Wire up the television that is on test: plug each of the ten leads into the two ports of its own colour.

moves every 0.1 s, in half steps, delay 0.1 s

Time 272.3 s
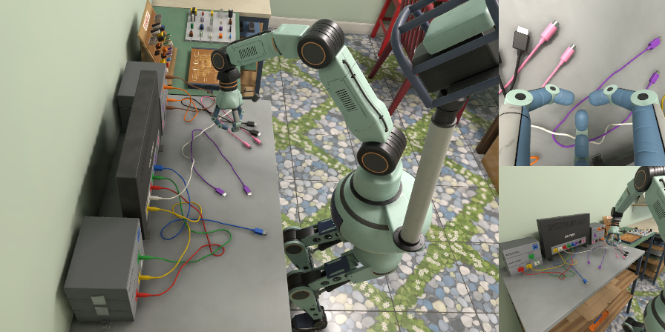C546 R507760544518594469445484418022t500481632i516509632m483510632e557658521

R516522530485470490500
R517526526483472490500
R514530516483472490500
R511530509483472490500
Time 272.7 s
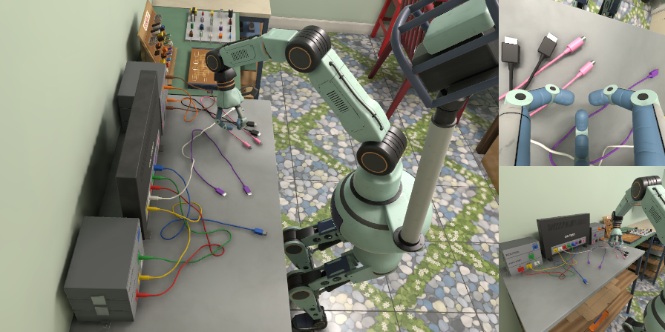C546 R511765550532587464463477410022t500481632i516509632m483510632e551668528

R505518505
R502506500496496498500
R500500500500498500500
hold
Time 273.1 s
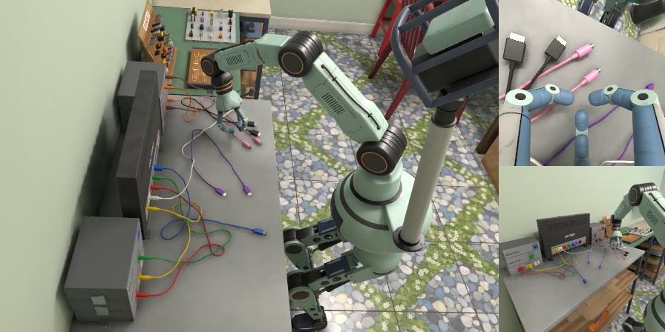C546 R511767550538585462469473409022t500481632i516509632m483510632e549672529

R502502498
R514510488500504500500
R523520477
R528526471500504500500
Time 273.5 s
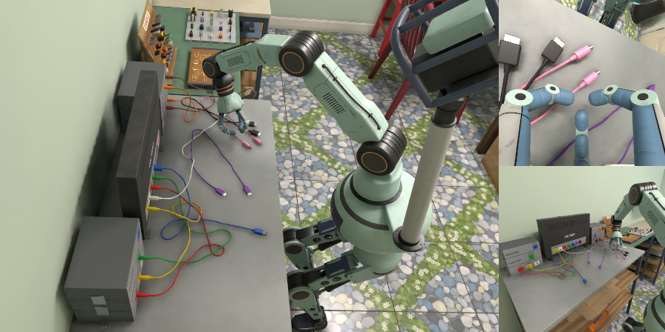C546 R514770548537585462468473409022t500481632i516509632m483510632e550670528

R528526473500506500500
R518524482
R509524493
R502522498
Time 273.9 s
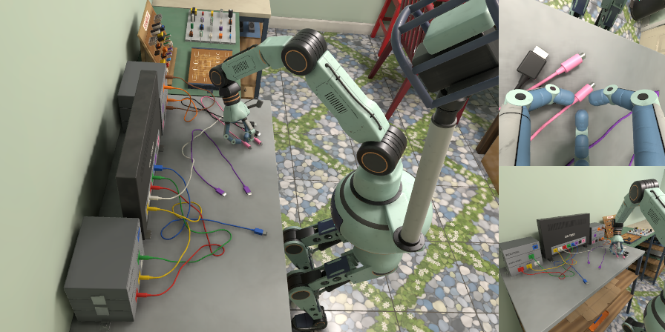C546 R518776544536585461466473410022t500481632i516509632m483510632e550669527

R500514500
hold
hold
R500504502
R498502504t500504501i496498501m504498501
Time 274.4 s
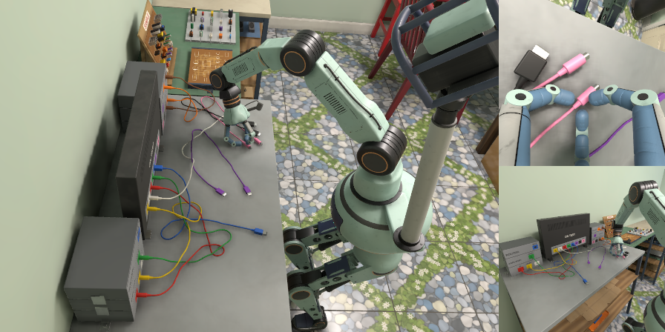C546 R518777544536585461465474410022t500481632i516509632m484510632e550670528

Rt500504501
Rt500504500m504497500
Rt500504500i500500499m505497500
Rt500504500i500500499m505497500
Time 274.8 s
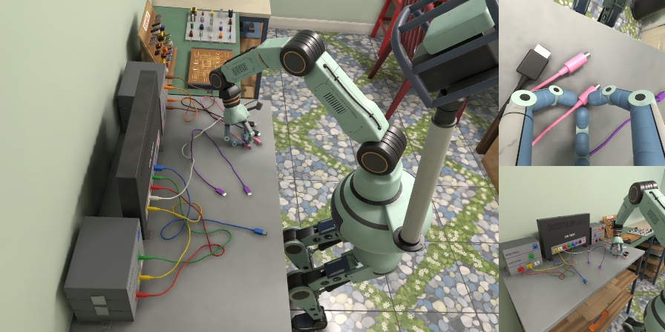C546 R518777544536585461466473410014t500486633i514509633m488507633e549670528

Rt500504500m504497500
Rt500504500m505497500
Rt500505500m500499499
Rt500502499i497498499m503498498
